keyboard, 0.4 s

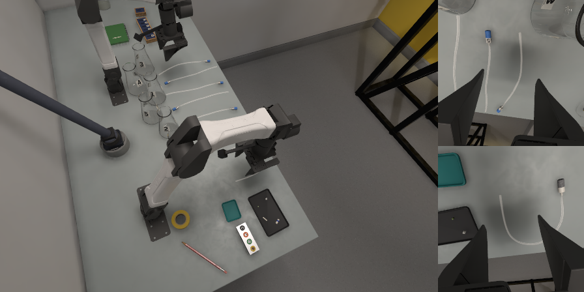R 116 728 305, -7 100 -3, -43 0 90, 75. L -207 704 811, 0 100 1, -42 0 91, 75. Camera 830, 4 89 46, 100 -5 0

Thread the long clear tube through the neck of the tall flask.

R> d1 f7 s3 x23
